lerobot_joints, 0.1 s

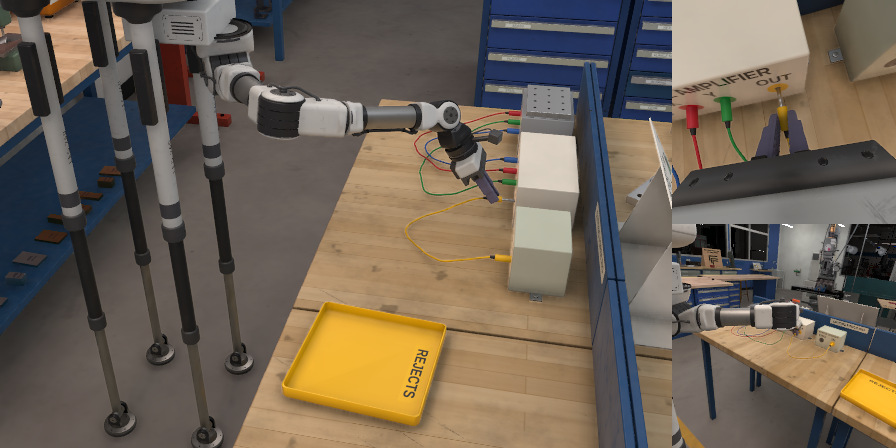R joints 60 97 -100 97 -110 53 48, 884 -113 58, 57 -2 -82, -2 -100 1, 12. Torso joints 647. Base. Camera 845 -1646 971, -17 82 -55, 98 20 -1
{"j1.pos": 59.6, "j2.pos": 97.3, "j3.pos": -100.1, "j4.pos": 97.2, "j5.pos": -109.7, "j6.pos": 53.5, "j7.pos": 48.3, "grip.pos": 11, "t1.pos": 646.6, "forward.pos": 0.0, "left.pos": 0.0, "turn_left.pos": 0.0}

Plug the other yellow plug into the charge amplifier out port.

{"j1.pos": 58.3, "j2.pos": 96.9, "j3.pos": -100.0, "j4.pos": 94.9, "j5.pos": -109.1, "j6.pos": 53.3, "j7.pos": 47.0, "grip.pos": 0, "t1.pos": 646.6, "forward.pos": 0.2, "left.pos": -0.1, "turn_left.pos": 0.0}
